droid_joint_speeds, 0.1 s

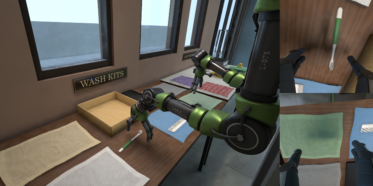R joints 13 -11 119 -39 -96 -111, 378 -359 154, 0 0 -100, 0 100 0, 126, tips 0 -75 146, 12 74 147, -12 74 147. L joints -9 -12 102 -12 -53 -161, 446 180 45, -2 0 -100, 99 11 -2, 111, tips 0 65 146, 12 -63 147, -12 -63 147. Torso joints 738. Base. Camera 52 669 546, 58 -71 -41, -76 -64 4

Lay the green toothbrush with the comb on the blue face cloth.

[0.00, 0.00, 0.00, 0.00, 0.00, 0.00, 0.00, 0.000, 0.000, 0.000, 0.000, 0.000, 0.000, 0.000, 0.000, 0.000, 0.03, 0.00, -0.01, 0.02, 0.02, -0.04, 0.26, 0.000, -0.045, -0.002, 0.000, 0.043, -0.003, 0.000, 0.053, -0.002, 0.000, 0.000, 0.000, 0.00]
